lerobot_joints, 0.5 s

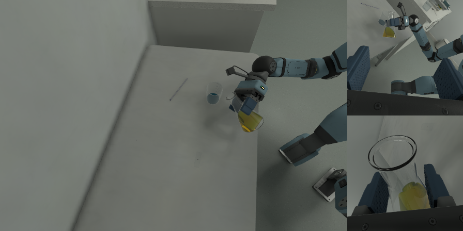R joints -11 12 24 122 -119 58 10, 498 -415 124, 87 38 -31, 3 -67 -74, 53. L joints 56 20 -44 86 -60 71 -32, 616 11 345, -28 -94 -19, -88 18 44, 94. Torso joints 261. Camera 808 -252 690, -16 -43 -89, -84 53 -10
{"right_j1.pos": -10.7, "right_j2.pos": 12.3, "right_j3.pos": 24.1, "right_j4.pos": 121.9, "right_j5.pos": -118.5, "right_j6.pos": 57.7, "right_j7.pos": 9.9, "right_grip.pos": 56, "left_j1.pos": 56.3, "left_j2.pos": 20.2, "left_j3.pos": -44.1, "left_j4.pos": 86.1, "left_j5.pos": -60.1, "left_j6.pos": 71.0, "left_j7.pos": -31.8, "left_grip.pos": 100, "t1.pos": 260.7}

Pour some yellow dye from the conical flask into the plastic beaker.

{"right_j1.pos": -11.1, "right_j2.pos": 12.5, "right_j3.pos": 31.5, "right_j4.pos": 120.5, "right_j5.pos": -114.7, "right_j6.pos": 64.0, "right_j7.pos": 25.0, "right_grip.pos": 46, "left_j1.pos": 56.3, "left_j2.pos": 20.2, "left_j3.pos": -44.1, "left_j4.pos": 86.1, "left_j5.pos": -60.0, "left_j6.pos": 71.0, "left_j7.pos": -31.8, "left_grip.pos": 100, "t1.pos": 261.2}
